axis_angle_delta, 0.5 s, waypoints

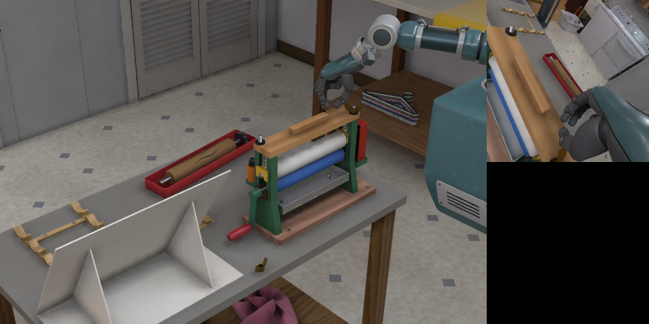R 622 -248 267, 1 0 -100, 86 51 1, 9, tips 17 40 119, 23 63 123, 6 65 122, -10 40 63, -21 40 57. Base. Camera -491 1058 1116, 64 -57 -51, -67 -74 -1

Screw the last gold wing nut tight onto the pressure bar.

position: -1.1 0.7 2.8; rotation: -0.20 -0.19 0.96 0.3; gripper: 4.1; thumb: -0.3 -2.1 0.6; index: 0.0 1.2 0.3; middle: 0.1 1.1 0.3; ring: 0.0 0.0 0.2; little: 0.0 0.0 0.2
base: 0.0 0.0 0.0
